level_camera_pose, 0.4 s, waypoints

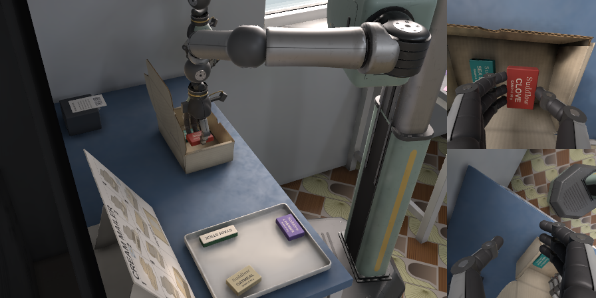R -67 852 1553, 1 100 0, 88 0 -47, 59, tips 0 -39 145, 23 37 146, 0 37 146, -23 38 146. L -63 949 1260, 1 100 0, 42 0 -91, 42, tips 0 30 144, 23 -30 147, 0 -30 146, -23 -30 146. Base. Camera 1820, 1 62 78, 100 -1 0
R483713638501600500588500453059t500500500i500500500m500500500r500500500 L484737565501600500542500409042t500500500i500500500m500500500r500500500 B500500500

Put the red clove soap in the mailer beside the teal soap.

R483713638501600500588500453060 L484749565500600500542500409027t500486496i500508498m500508498r500508498
